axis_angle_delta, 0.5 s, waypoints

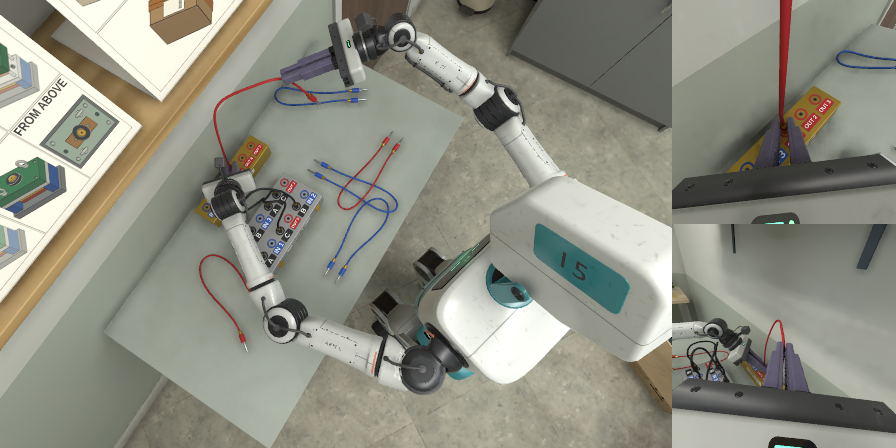R 709 31 370, 47 84 -27, 87 -49 0, 4. L 765 250 84, 63 -28 -72, -40 -92 1, 13. Base. Camera 255 284 1085, 17 -15 -97, -66 -75 0

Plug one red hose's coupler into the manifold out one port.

right position: 0.4 0.2 -0.3; rotation: -0.27 0.96 0.01 0.3; gripper: 0.0
left position: -0.1 -0.1 0.3; rotation: 0.40 0.07 0.91 0.1; gripper: 0.0
base: 0.0 0.0 0.1
